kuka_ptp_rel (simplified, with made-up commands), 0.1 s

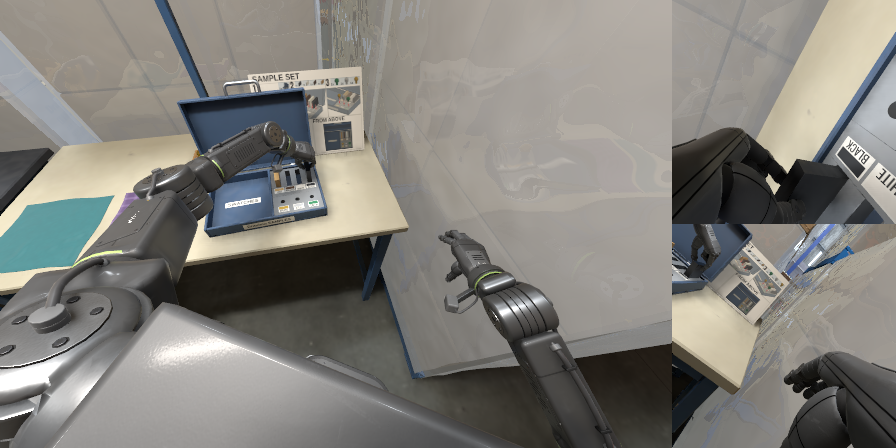R joints -1 37 -22 137 12 -61 26, 447 -141 937, 37 12 -92, 87 31 39, 81, tips 13 -10 103, 18 89 104, 3 90 105, -11 90 102, -24 88 86. L joints 64 42 -66 52 95 -44 -69, 688 329 898, 33 18 -93, -54 84 -3, 4, tips 14 -29 104, 14 -52 105, 6 -38 53, -9 -36 47, -18 -35 43. Torso joints 751. Base. Head 19 53. Camera 123 25 1412, 56 19 -80, 33 -95 0

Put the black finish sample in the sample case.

L: PTP_REL {A1 -0.25, A2 -0.47, A3 0.24, A4 -0.90, A5 0.25, A6 0.12, A7 -0.81}
L: GRIP(0.0)
